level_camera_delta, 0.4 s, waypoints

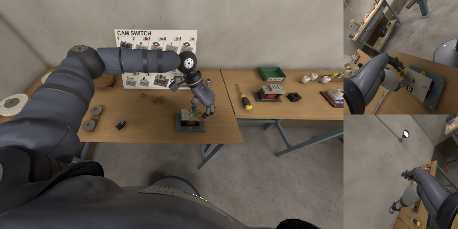R 505 67 121, -20 4 98, 98 0 20, 96, tips 15 -12 123, 21 106 124, 4 106 125, -13 107 122, -28 104 102. L 124 444 312, -1 100 0, -81 -1 59, 29, tips 16 -25 124, 24 -69 125, 6 -69 125, -10 -41 62, -22 -40 56. Head 14 56. Camera 1394, 0 83 56, 100 0 0

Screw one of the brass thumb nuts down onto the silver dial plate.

R501500500 L500501498500429500501t499500500i500500500m500500500r500500502l500500501 E499500
